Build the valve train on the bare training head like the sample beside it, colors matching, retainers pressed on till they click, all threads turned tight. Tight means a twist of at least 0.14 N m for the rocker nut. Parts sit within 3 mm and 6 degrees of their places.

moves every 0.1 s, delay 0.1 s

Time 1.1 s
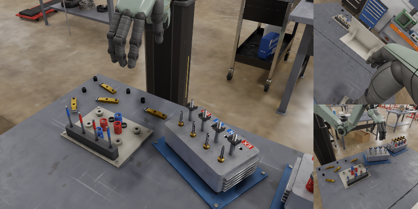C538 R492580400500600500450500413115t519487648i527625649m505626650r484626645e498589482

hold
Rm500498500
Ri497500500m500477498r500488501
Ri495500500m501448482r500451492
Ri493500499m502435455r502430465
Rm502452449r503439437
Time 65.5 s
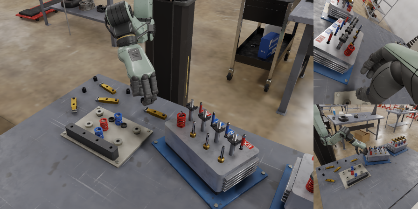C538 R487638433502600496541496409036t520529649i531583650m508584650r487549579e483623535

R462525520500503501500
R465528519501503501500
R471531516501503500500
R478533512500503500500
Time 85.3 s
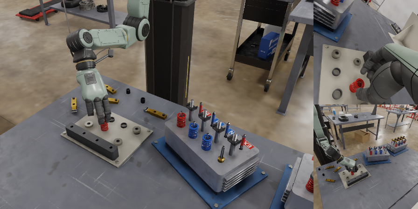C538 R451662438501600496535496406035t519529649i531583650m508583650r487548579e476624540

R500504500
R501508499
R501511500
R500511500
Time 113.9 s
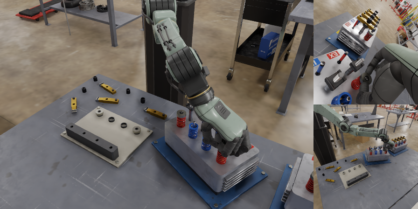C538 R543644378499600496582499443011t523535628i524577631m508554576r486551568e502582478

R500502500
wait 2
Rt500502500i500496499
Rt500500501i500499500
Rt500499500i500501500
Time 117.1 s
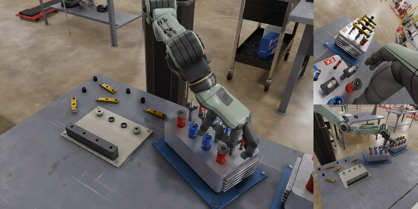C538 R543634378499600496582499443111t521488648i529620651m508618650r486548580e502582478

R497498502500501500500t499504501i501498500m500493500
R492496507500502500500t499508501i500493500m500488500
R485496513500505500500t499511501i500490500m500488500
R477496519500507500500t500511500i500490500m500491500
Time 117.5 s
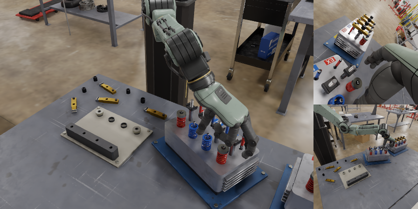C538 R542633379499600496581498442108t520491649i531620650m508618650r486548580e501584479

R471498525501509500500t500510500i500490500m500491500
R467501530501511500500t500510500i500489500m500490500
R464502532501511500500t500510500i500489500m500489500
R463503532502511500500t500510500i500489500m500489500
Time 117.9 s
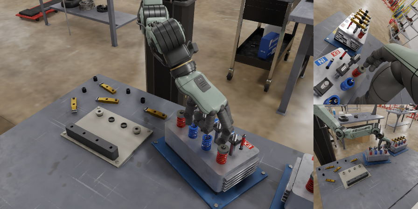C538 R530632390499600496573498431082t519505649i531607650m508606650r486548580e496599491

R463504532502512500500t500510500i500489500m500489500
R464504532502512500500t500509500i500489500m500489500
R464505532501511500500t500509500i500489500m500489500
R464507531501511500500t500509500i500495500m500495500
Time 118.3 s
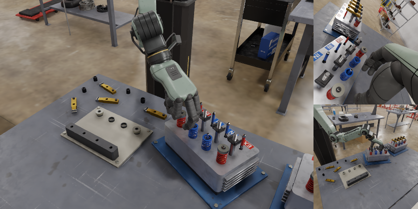C538 R514634404499600497559498419057t519517649i531593650m508592650r486548580e490611506

R464510531502512500500t500510500i500495500m500495500
R464513531502511500500t500501499m500497499
R465517530501511500500t500499500i500499500m500499500
R467522528501510500500t500501500i500498500m500499500
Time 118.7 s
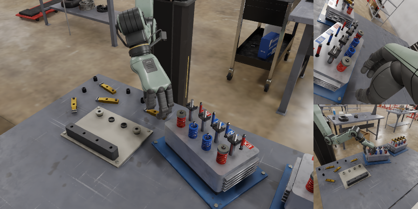C538 R498638418500600498544499410039t519527649i531585650m508585650r486548580e486619521

R470528525501509500500t500502500
R475535522501508500500t501506499i500496499m500497499r500500498
R481539517501506501500t500502500i500499500m500499500r501500500
R487540511501504501500t500502500i500499500m500499500r501500500
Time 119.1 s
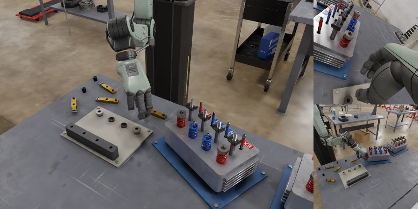C538 R485650430501600499531499405037t520527649i531583650m508583650r486548580e484624536

R492536507500503500500t500499500i500501500m500501500r500500501
R496528503t500501500
R499518501i500501500
R500508501
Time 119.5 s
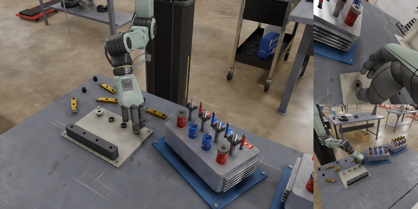C538 R481665433501600500526499404035t520529648i531582650m508583649r487548580e485625544

hold
hold
R500505500
R500511500500500501500t500499500
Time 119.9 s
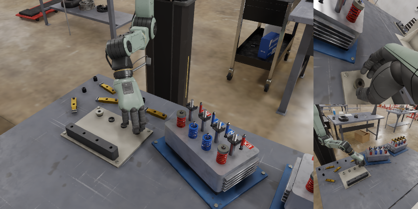C538 R481667433500600499527499404035t520530649i531583650m508583649r487548580e485626544

R501513500
R501510500
R500506500
hold
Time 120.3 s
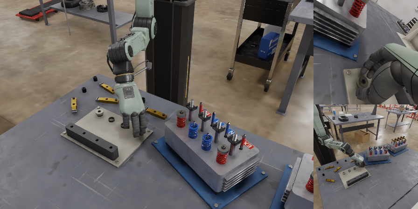C538 R481672433499600500527500404035t520529649i531583650m508583649r487548580e485626545

hold
hold
Rt500503500i500497500m500497500
Rt500505500i500495500m500496500
Ri500495500
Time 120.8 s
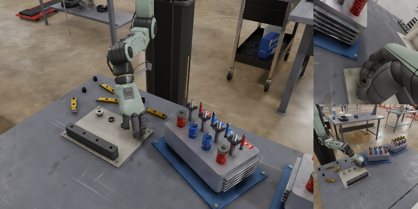C538 R481673433499600499527500404033t520530649i531582650m508582649r487548580e485626545

Rt500504500i500495500m500496500
Rt500504500i500495500m500496500
Ri500495500m500496500
Rt500499500i499500500m500496500
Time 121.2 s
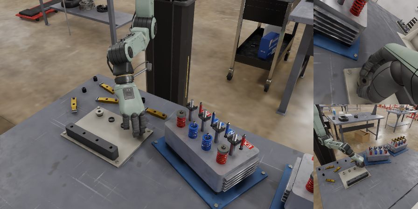C538 R481673433499600499527500404024t520534649i531577650m508577649r487548580e485626545

Rt500501499i500498499m500501500
Rt500506499i499496499m500499500r500500499
Rt501512498i500494499m500498499r500500497
Rt501514497i499493498m500495498r500500496
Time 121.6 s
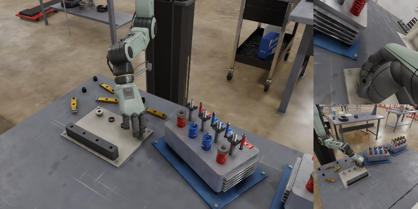C538 R481673433499600499527500404023t519534649i531576650m508576650r487548579e485626545

Ri499493498m500495498
R500495500t502513497i499491498m500494498r500500496
R500486500
R502474498r500500497
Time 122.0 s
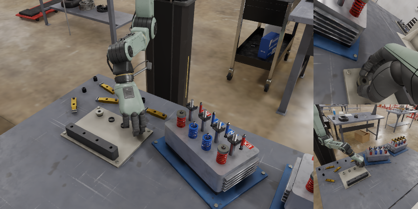C538 R481671433499600499527500404021t519535649i531575650m508576649r487548574e485626545

R505461497r500501497
R510453494
R516452490r500501497
R523456485
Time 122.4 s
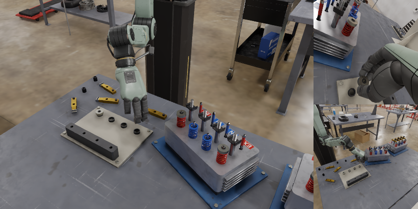C538 R484653431499600499526499404021t519535649i532575651m508575650r487549571e485625541

R530462481r500501497
R537469477
R541478474
R543485473r500502499
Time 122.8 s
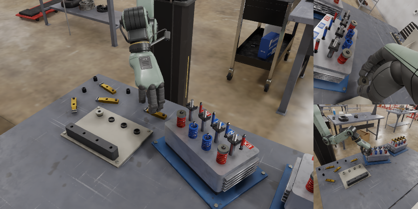C538 R498638422499600499526500404021t519535649i532575651m508575650r487550568e487621528

R545488472500500499500
R544491472
R542493473
R535498479
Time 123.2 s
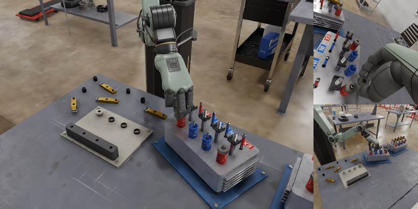C538 R518633410500600500526500404021t519535649i532575651m508575650r487552567e494616515

R523504486
R512506493
hold
R500500500t503514496i498492497
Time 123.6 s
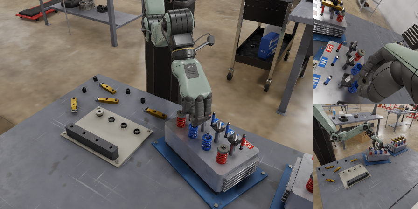C538 R527634404500600500526500404021t519535649i532575651m508575650r487552567e499612509

R499500500
hold
hold
hold
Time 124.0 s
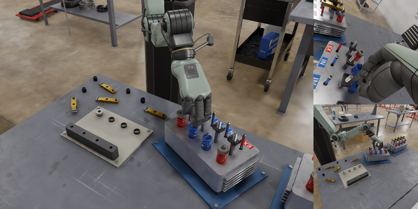C538 R527634404500600500526500404021t520535649i531575650m508575649r487552567e499612509

R499501500
R499503500
R499505500
R499505500
R500505500
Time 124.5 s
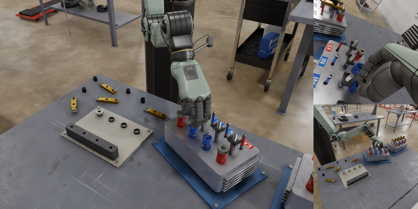C538 R526636404500600500526500404021t520535649i531575650m508575649r487552567e499612510

R500504500
R500504500
R500505500
R500506500
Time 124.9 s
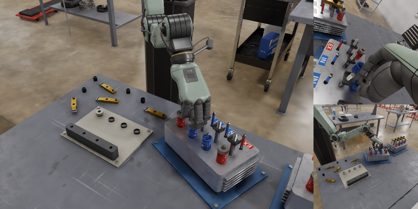C538 R526637404500600500526500404021t520535649i531575650m508575649r487552567e499613510

R500505500
R500505500
R500504500
R500502500
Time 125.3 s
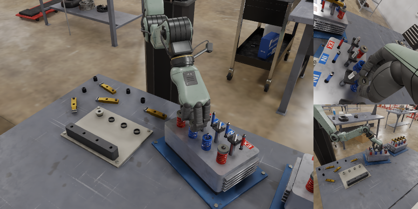C538 R526640404500600500526500404021t520535649i531575650m508575649r487552567e498613511

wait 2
Rt501507498i499496499m500498499
Rt500499500i500499500m500499500
Ri500501500m500501500
hold
Rt501500500i500501500m500502500
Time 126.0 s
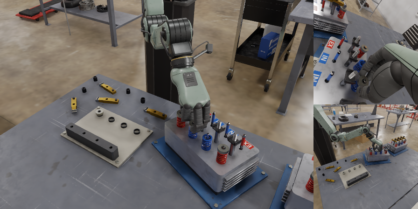C538 R526640404500600500526500404023t520533649i531576650m508575650r487552567e498613511

Rt500499500i500502500
Rt500495500i500506500m500505500r500500501
Rt500494500i500507500m500506500r500498505
Rt500496500r500498506
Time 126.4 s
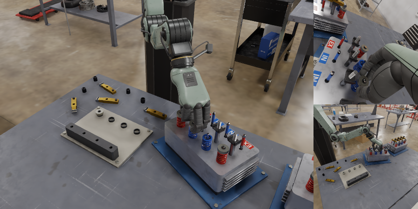C538 R526641404500600500526500404028t520532649i531579650m508578650r487552567e498613511

Rt499500500i500502500r500499506
Rr500499507
Rr500499506
R499496501r500498505
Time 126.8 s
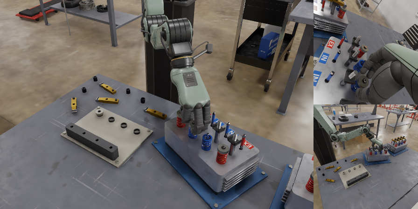C538 R526641404500600500526500404036t519529649i531584650m508583650r487550575e498613511

R497488502
R491482506500501499500
R481482512500502500500
R470490519500504500500
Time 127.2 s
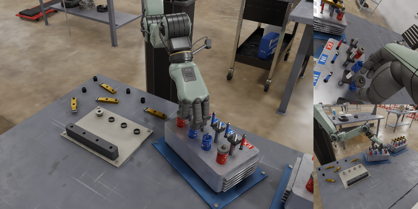C538 R525636405500600499526499403035t519529649i531584650m508583650r487548580e498613511

R462499525501505500500
R457509528501505500500
R457515527500505500500
R458518527501505500500
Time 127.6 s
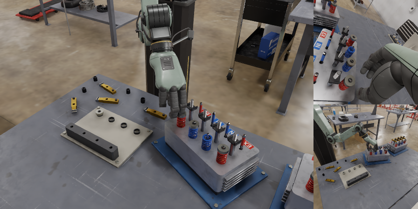C538 R509635415501600499519499402035t519529649i531584650m508583650r487548580e492618520

R459519527501505501500
R459520527500505501500
R459520527500505501500
R459520526501505500500
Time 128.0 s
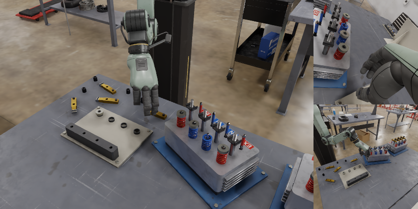C538 R491643427500600499512499401035t519529649i531584650m508583650r487548580e487624535

R459520526501505500500
R459520526500505501500
R459520526500505501500
R459520527501505501500
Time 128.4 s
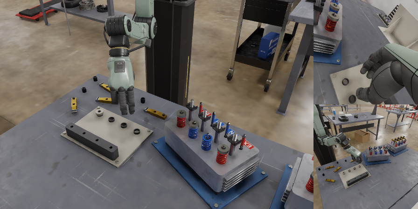C538 R472652439501600499504499400035t519529649i531584650m508583650r487548580e485626548

R459520527501505501500
R460520525500505501500
R462520524500505501500
R469518521500504500500
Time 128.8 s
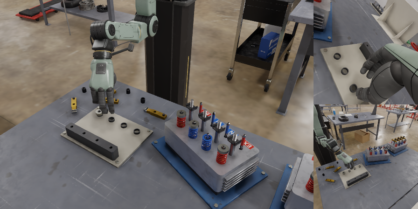C538 R454661451500600499496499400035t519529649i531584650m508583650r487548580e486627557

R478514515
R487509508501501501500
R495504503501501501500
hold
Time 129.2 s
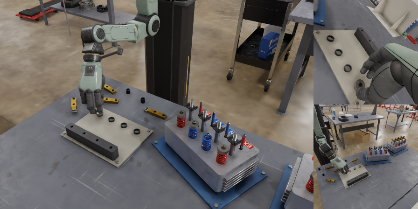C538 R444667458501600499493499400035t519529649i531584650m508583650r487548580e487627560

hold
hold
hold
R500506499
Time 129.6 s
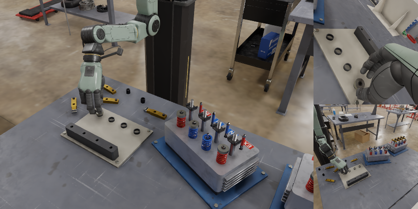C538 R444667458500600499492499400035t519529649i531584650m508583650r487548580e487627560

R500512499
R500513500
R500511501
R500506500
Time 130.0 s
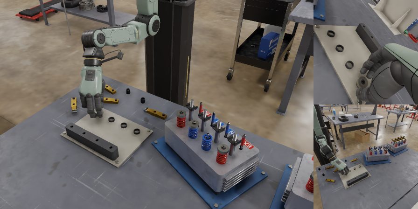C538 R443672458500600500492500400035t519529649i531584650m508583650r487548580e488627560

hold
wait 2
Rt500504500i499495500m500497500
Rt500506500i499493500m500495500
Ri500493500
